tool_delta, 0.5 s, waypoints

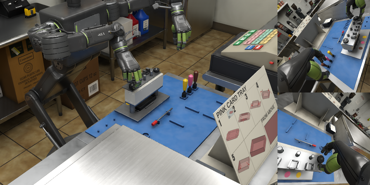R -23 733 1198, 0 100 0, 57 -1 -82, 38, tips 15 20 124, 24 73 125, 6 73 126, -10 41 64, -22 40 56. L 189 682 1464, -1 100 -1, -31 0 95, 37, tips 15 -21 124, 24 -73 126, 6 -73 126, -10 -40 66, -22 -39 60. Base. Camera 908, 0 55 84, 100 0 0

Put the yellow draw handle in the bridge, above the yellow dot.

R455515452501501468499t500500500i500501500m500501500r500499502l500500502 L504430524500499471499t500500500i500500500m500500500r500500499l500500500 B500500500
